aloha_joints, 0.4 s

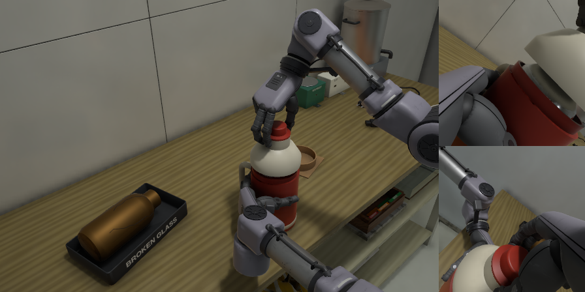R joints 67 1 57 40 -110 -61, 669 -171 1036, 0 0 -100, 19 98 0, 51, tips 15 13 124, 23 80 125, 5 79 125, -12 43 56, -28 40 51. L joints 45 -19 39 70 -44 -4, 665 -168 885, -11 -98 -18, -99 12 -1, 96, tips 17 11 123, 27 -111 120, 5 -110 124, -16 -110 120, -40 -103 103. Torso joints 404. Base. Camera 297 439 1484, 55 -62 -56, -76 -64 -4
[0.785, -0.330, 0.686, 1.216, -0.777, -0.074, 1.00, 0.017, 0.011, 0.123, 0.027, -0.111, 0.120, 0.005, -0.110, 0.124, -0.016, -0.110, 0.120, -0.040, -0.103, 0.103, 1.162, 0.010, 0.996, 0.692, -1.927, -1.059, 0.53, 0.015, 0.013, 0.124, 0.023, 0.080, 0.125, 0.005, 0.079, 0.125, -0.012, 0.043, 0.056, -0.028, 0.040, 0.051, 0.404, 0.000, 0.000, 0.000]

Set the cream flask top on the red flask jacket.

[0.787, -0.329, 0.681, 1.220, -0.778, -0.070, 0.96, 0.013, -0.021, 0.124, 0.028, -0.091, 0.125, 0.005, -0.088, 0.126, -0.017, -0.099, 0.122, -0.041, -0.096, 0.106, 1.170, 0.010, 0.974, 0.697, -1.930, -1.084, 0.38, 0.020, 0.058, 0.108, 0.021, 0.054, 0.119, 0.005, 0.055, 0.117, -0.012, 0.043, 0.055, -0.028, 0.040, 0.051, 0.404, 0.000, 0.000, 0.000]
